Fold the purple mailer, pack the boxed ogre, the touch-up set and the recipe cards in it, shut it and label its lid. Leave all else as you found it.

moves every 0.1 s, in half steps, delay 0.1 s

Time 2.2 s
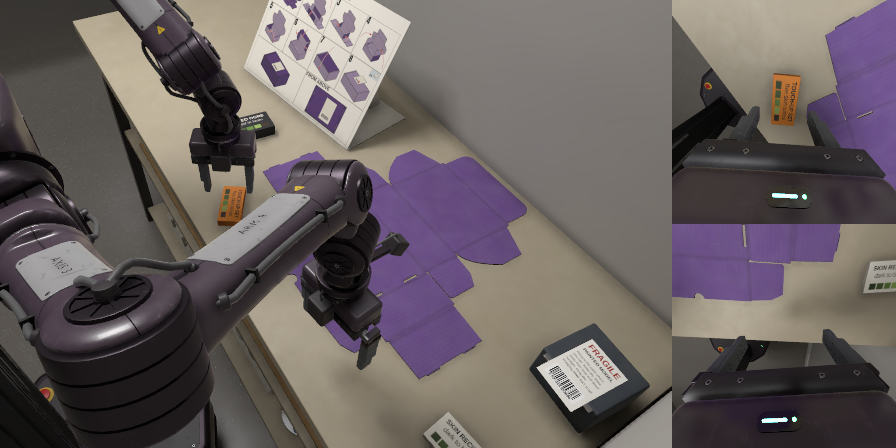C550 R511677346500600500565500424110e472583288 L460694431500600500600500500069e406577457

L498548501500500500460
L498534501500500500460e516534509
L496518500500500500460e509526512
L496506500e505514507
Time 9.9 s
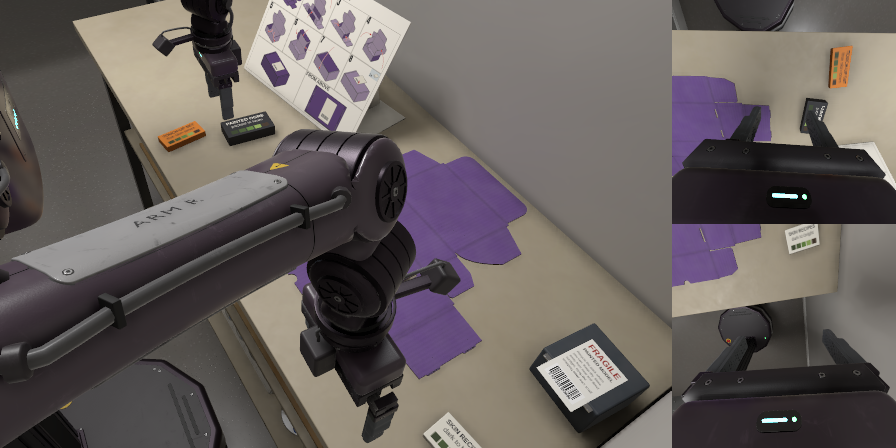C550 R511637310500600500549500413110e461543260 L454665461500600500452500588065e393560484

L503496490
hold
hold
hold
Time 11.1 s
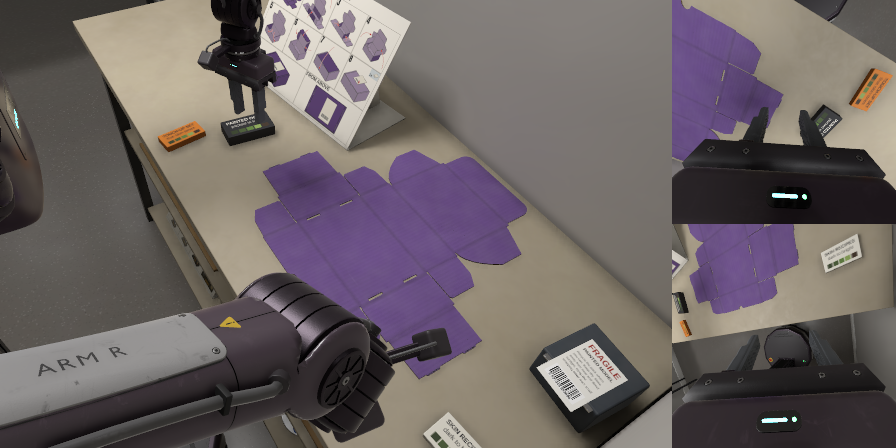C550 R511646317506587548539542418064e446547251 L470669458506599491416510553036e401567483

R512550577551522505460 L539518502492426501500
R522554583534520506464 L533516503494422500500
R532556586520518508500 L529516504496420500500e513524495
R539556588505512507500 L526516507496420501500e517524494
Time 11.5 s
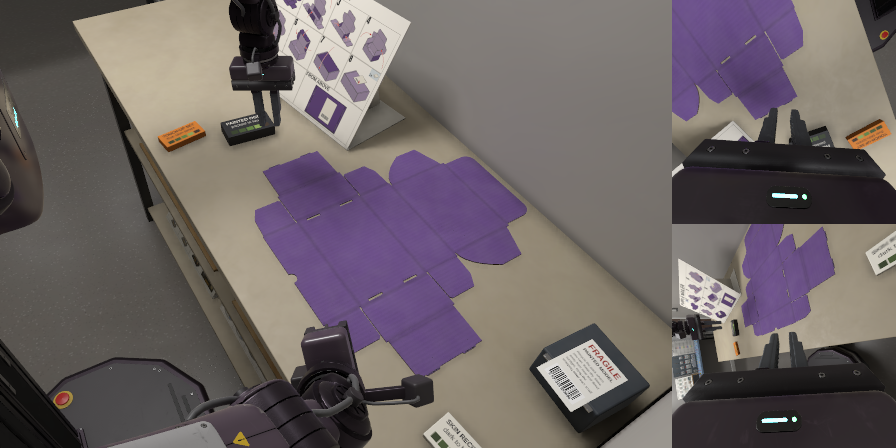C550 R515658335514564575524572434000e457566249 L480673458512599489401511491004e405575482

R546554583493506503500 L524516508498420501500e520524490
R555550578483502500500 L523518511499420498500
R559546572478498498500 L525518510500420496500
R563544566473496495500 L526518512500422496500
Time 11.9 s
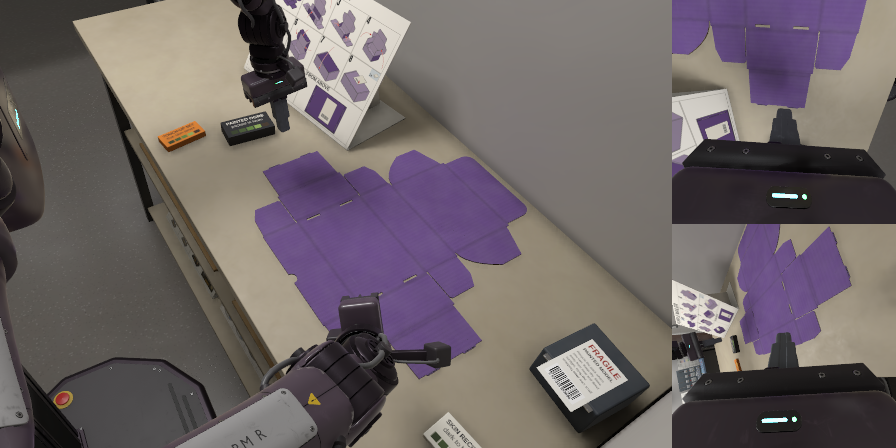C550 R527671352516569570519568429000e471587257 L486677460517599497424511436000e408581480

R568542562467492493500 L528518511500424494500
R570538557466490489500e574560601 L532520512499426492500
R571536554465488487500e568540609 L535522513498426490500
R571534548464486484500 L541522513498428488500
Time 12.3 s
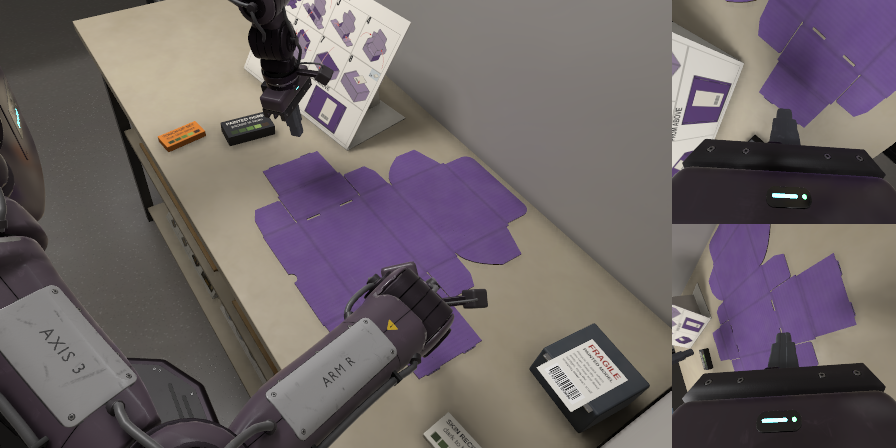C550 R543680365516583554528548417000e486600277 L493682463520598507473513405000e413587476

R570532544464484484500 L547524512497432486500
R572528539466484483500 L554524512494436485500e544532458
R571526536467482480500 L557524511494438483500e545530454
R569524532470482481500 L559522510493444481500e542530452
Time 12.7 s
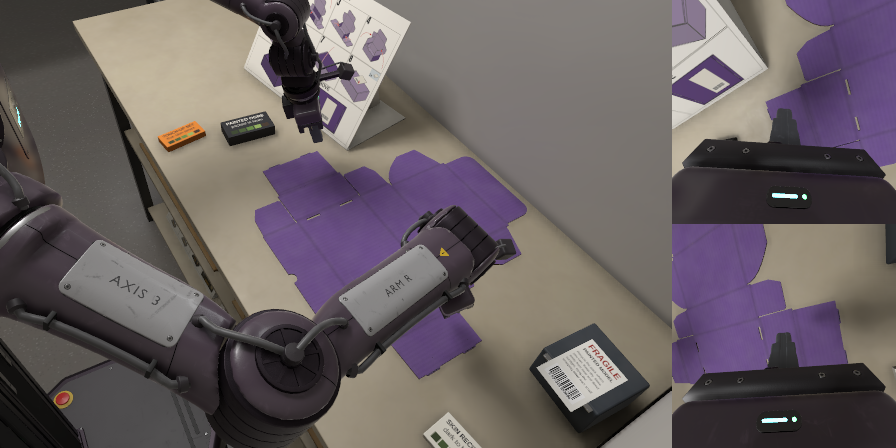C550 R559688375521592533543522412000e496602303 L505688465524596515525509404000e421594468

R566522529470484481500 L558522508491450482500
R547512519477488485500 L543514507493466488500
R520502508 L516506503498486494500
R501498497499500496500
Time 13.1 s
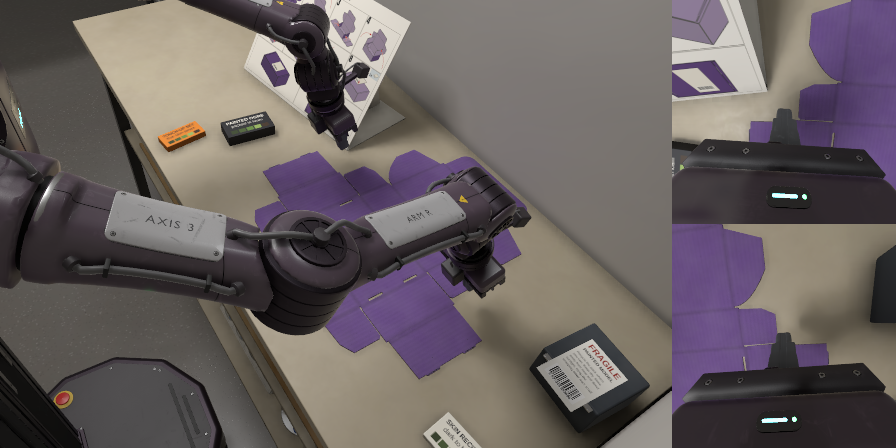C550 R572692381528594518554500416000e497602322 L517692467528594519554501416000e427599461

hold
hold
hold
R496498500
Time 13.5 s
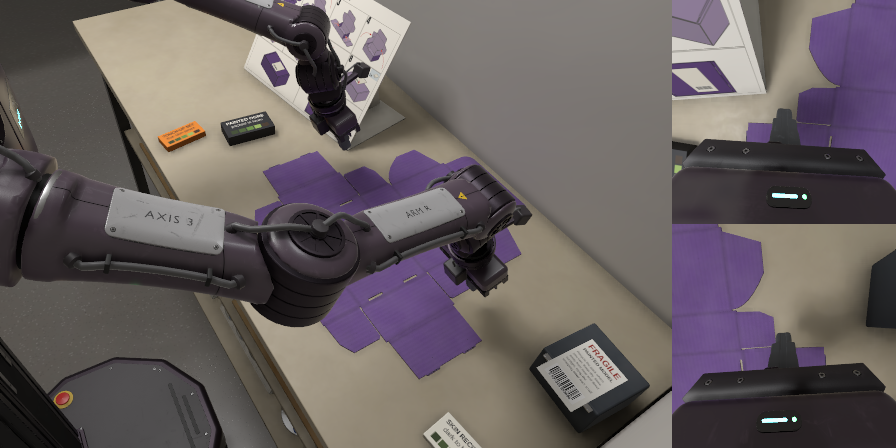C550 R572692380529594518554500416000e497602322 L516692467528594519554501416000e427599461

R493498498
hold
R492496496
hold
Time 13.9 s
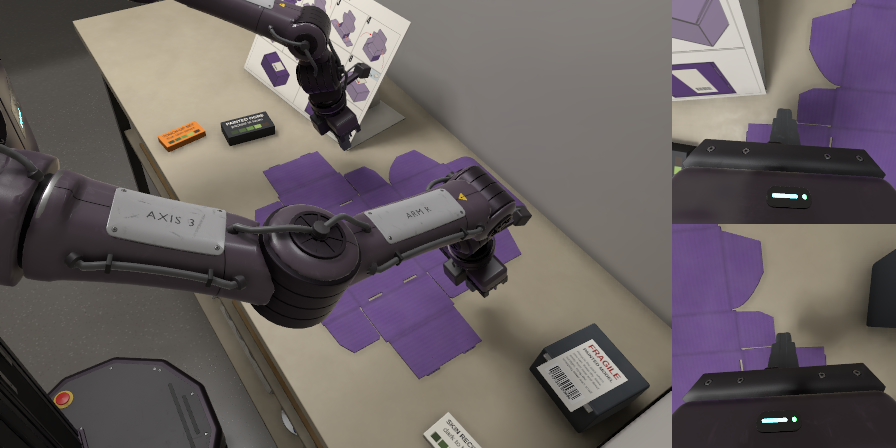C550 R572692380529594518554500416000e498602320 L517692467528594519554501416000e427599461

hold
R498520501 L498520501
R500542500 L499542498
R499550498 L501552497
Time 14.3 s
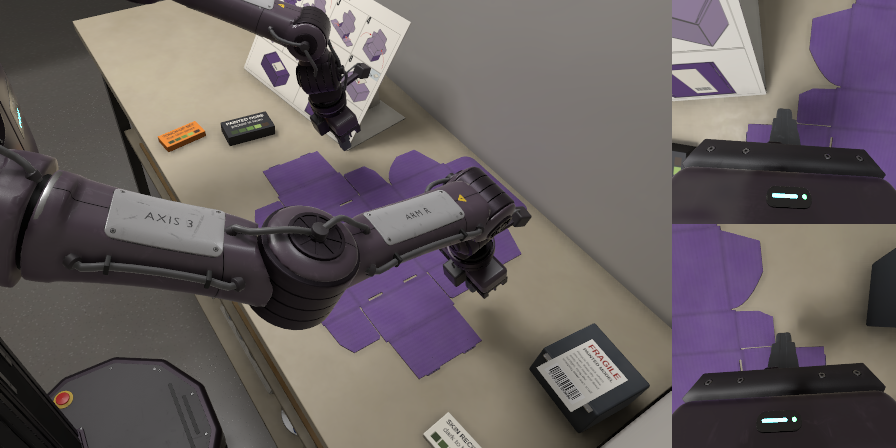C550 R572695380529594518554500416000e496604324 L517695467528594519554501416000e428601458

R501544497 L502546499
R497528497 L499528498
R493512498 L495512498
R492504496 L493504498
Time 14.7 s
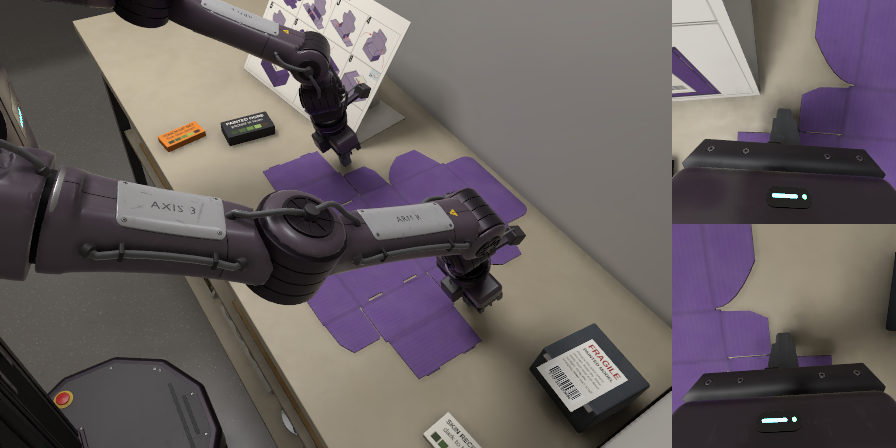C550 R573704380529594518554500416000e494607331 L518704467528594519554501416000e430605453

R489504498 L494506496
R477504500 L492506484
R458506503 L486508469
R441506496 L465508462
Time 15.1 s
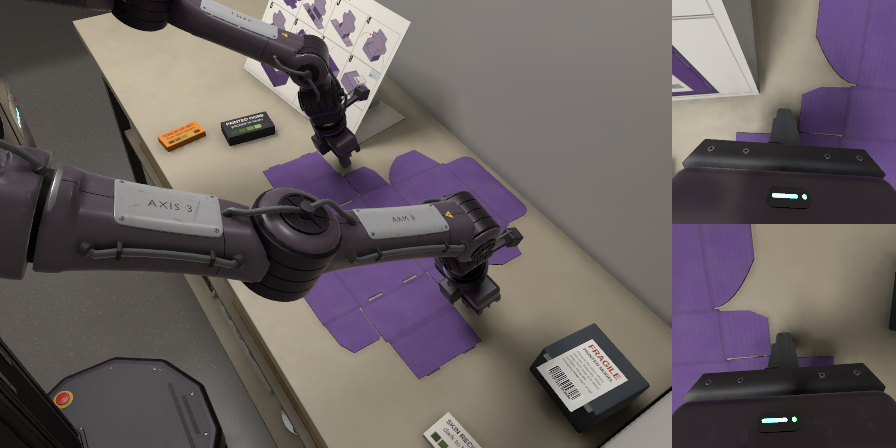C550 R572705380530594518553499415000e495608326 L517705466529594520555501416000e429606454

R429506488e503504433 L441508462
R424506479 L427508470
R424506479 L425508477e466500536
R428506480 L428508478e467498532
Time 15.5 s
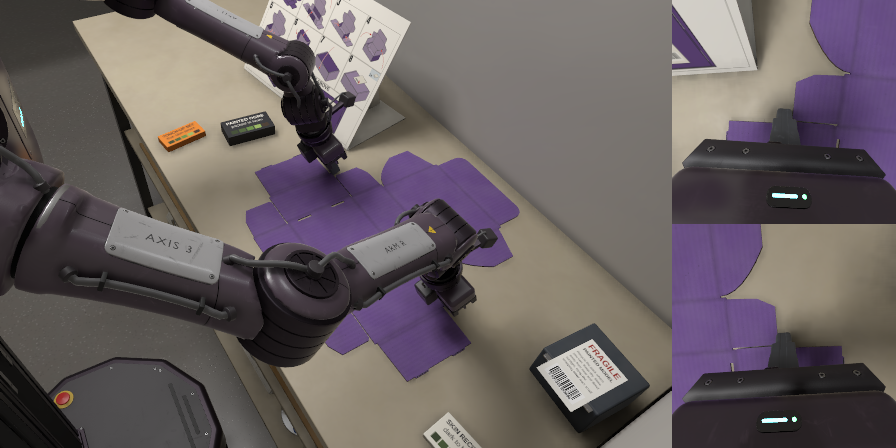C550 R560705378531593519553499415000e495608309 L508705460530593520554500416000e420606465

R432506483 L428508480e467502527
R432506483 L431508481e468506523
R432506483498498505500 L432508483e468502523
R431506481 L430508479e471502519
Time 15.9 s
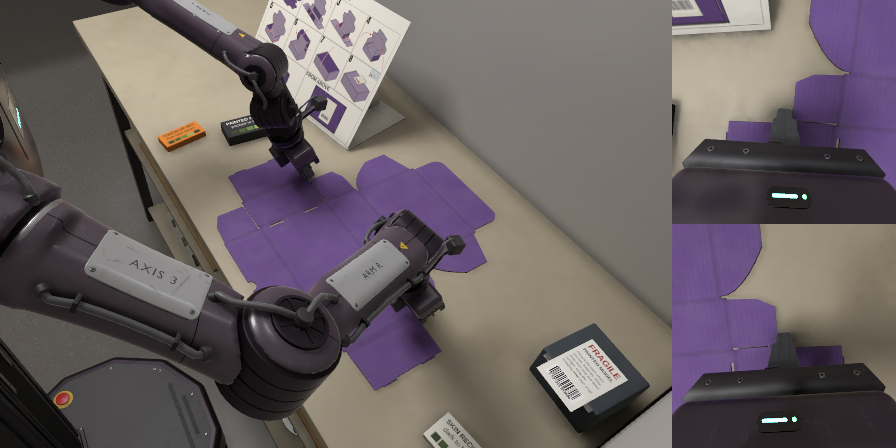C550 R547705374531593519553499415000e493608299 L495705456531593520554500416000e411605472

R429506482 L428508480498500505500e470502517
R427506482 L427508480
R424506486 L426508485
R426506496 L425508494
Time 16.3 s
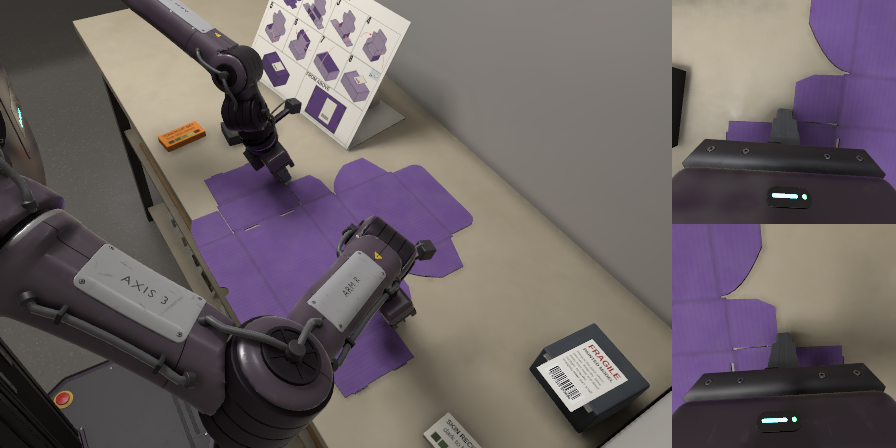C550 R535705371530594518553499416000e490608292 L482705453531593520554500416000e402605478

R428506508 L427508506
R432506519 L430508518
R429506527 L433508527e460488519
R429506533501498502500 L433508531e458486518
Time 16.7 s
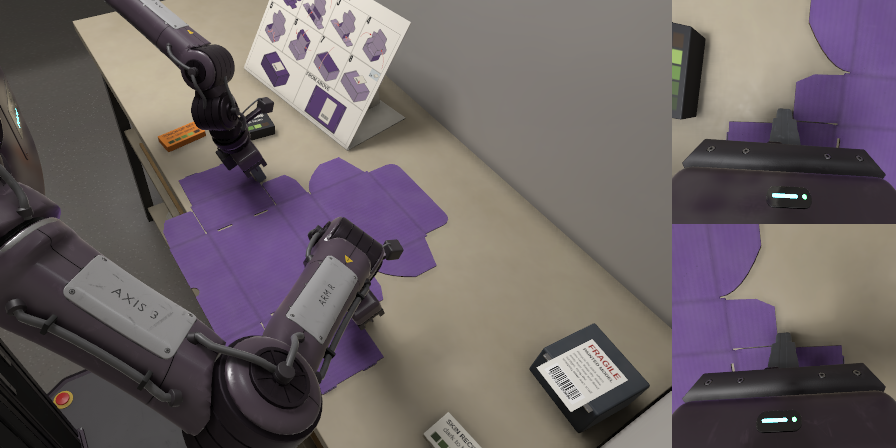C550 R523705372530594518553499415000e489610291 L470705454530593519554500416000e393603482

R430506535 L433508533e455486517
R442506528 L448508526
R462504518 L465506521
R491498510 L482500526
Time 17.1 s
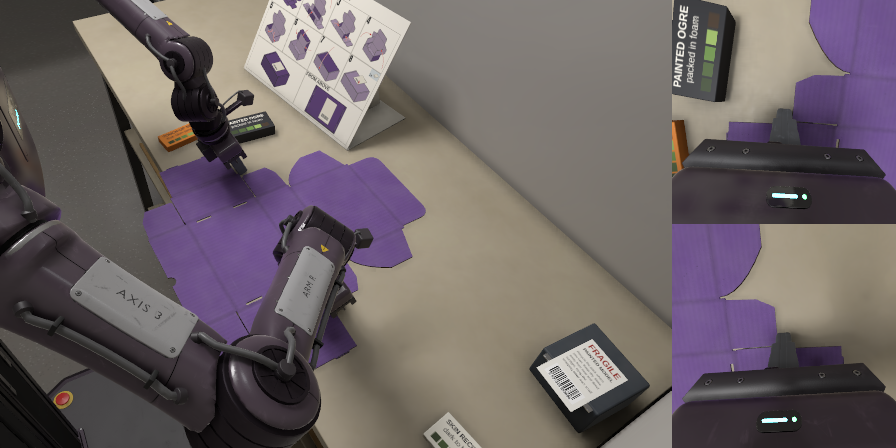C550 R513705377530594518554499416000e489612293 L460705458530594519554499416000e385600485

R511486502 L494488534
R519460499e510478498 L502464527
R512444498 L502446512
R502460495 L498458501
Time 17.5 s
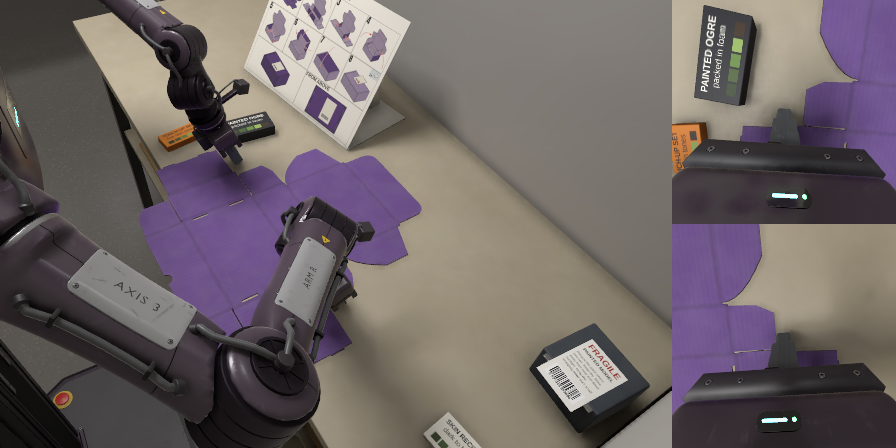C550 R515699378529594518554500416000e490608293 L459700465529594519554500416000e381597487

R498486494 L497484499
hold
L500500500
hold
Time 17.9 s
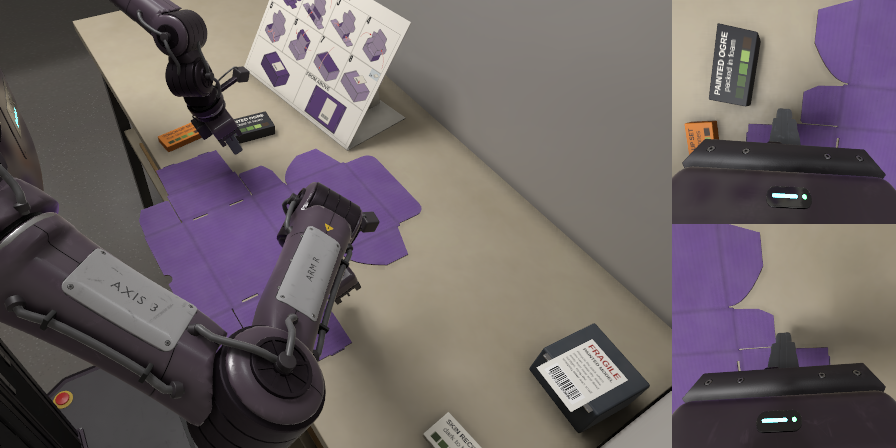C550 R515696377529594519554500416000e491608292 L459696464529594519554500416000e381596487

hold
R499498498 L499498496
R499498498
L499500496
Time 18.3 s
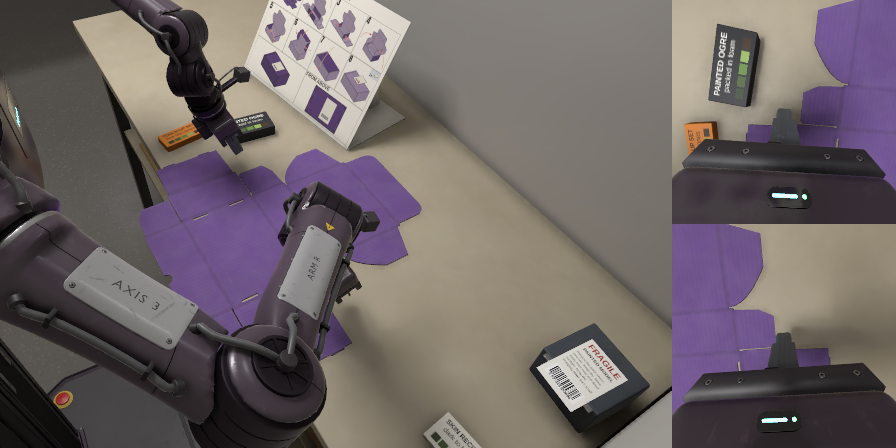C550 R516696378529594518554500416000e491608292 L460696464529594519554500416000e381596487

L499500498
hold
hold
R460496506498500490540 L508498504483502494500
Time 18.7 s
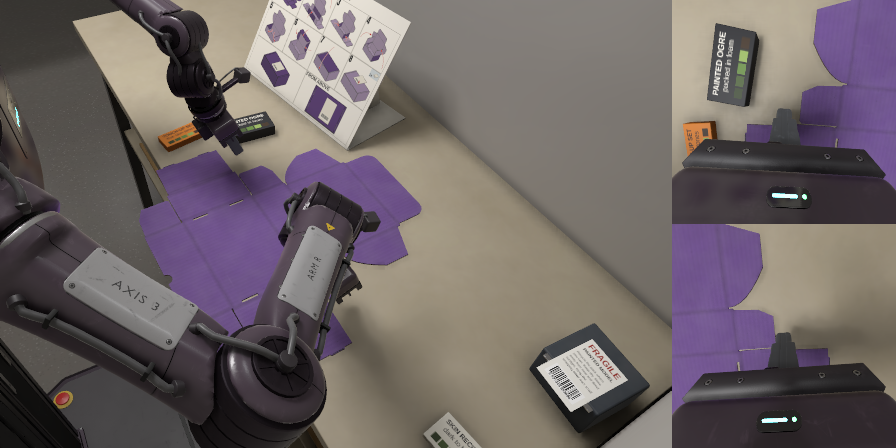C550 R516696378529594518554500416000e491608292 L460696464529594519554500416000e382596487

R421496512499500481540 L517496506464504488500
R403496515499498479540 L519494512458504484500
R405494514499498479540 L519492512458506484500
R406496516501498480540e493532533 L521494511458506484500
